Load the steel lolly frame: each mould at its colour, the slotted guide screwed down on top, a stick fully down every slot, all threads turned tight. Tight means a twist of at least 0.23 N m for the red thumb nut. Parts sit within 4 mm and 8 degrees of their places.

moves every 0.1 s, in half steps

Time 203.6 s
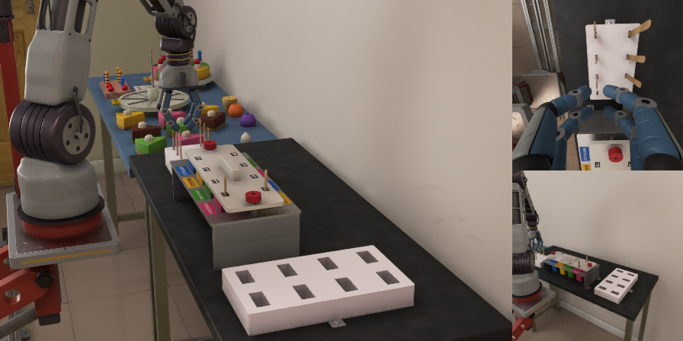C521 R451642708500600500595500531016t518484646i518516647m482516647r482485646e416517645

hold
R498508500t500501500i500499500m500499500
R498516502t500502500i500496499m500496499r500504499
R498526502t500505498i500491497m500491497r500509497
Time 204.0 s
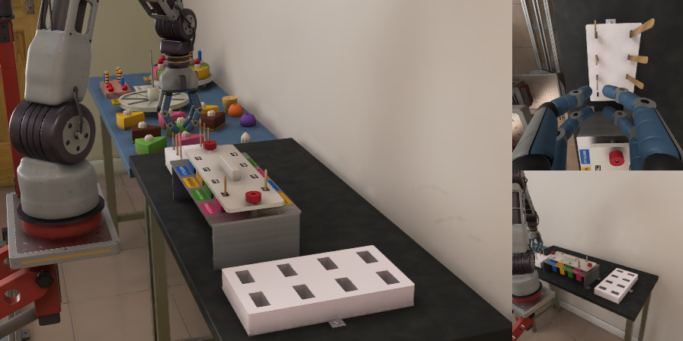C521 R451644708500600500595500531013t518485646i518514646m482514646r482486646e417517646

R500530502t500500501i500499500m500499500r500501500
R500528500t500499501i500502501m500503501r500497501
R500520500m500505502
R500512500i500503501r500497501
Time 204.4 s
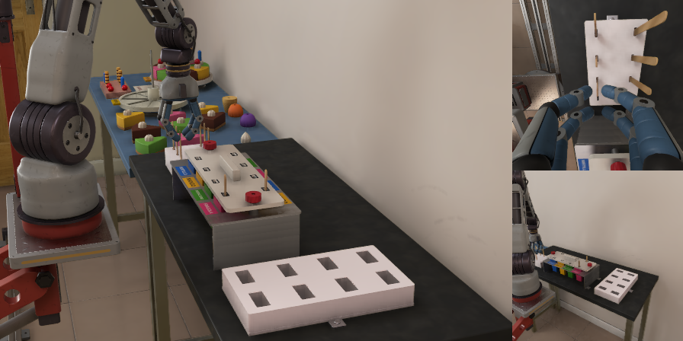C521 R451649708500600500595500531013t518485647i518514647m482514647r482486646e418518649

hold
R500500500
Rt500502500i500498500m500498500r500502500
Rt500505500i500495500m500495500r500505500
Rt500505500
